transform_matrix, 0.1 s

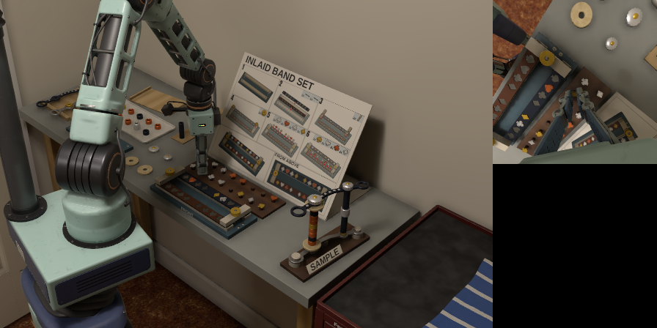R 406 240 36, 0 0 -100, 39 92 0, 11. Base. Camera -340 -1125 1093, 45 69 -56, 84 -54 0
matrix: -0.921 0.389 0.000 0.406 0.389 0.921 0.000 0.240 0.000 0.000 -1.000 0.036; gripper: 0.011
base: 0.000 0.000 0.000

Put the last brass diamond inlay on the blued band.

matrix: -0.921 0.389 0.002 0.406 0.389 0.921 0.001 0.239 -0.001 0.002 -1.000 0.040; gripper: 0.008
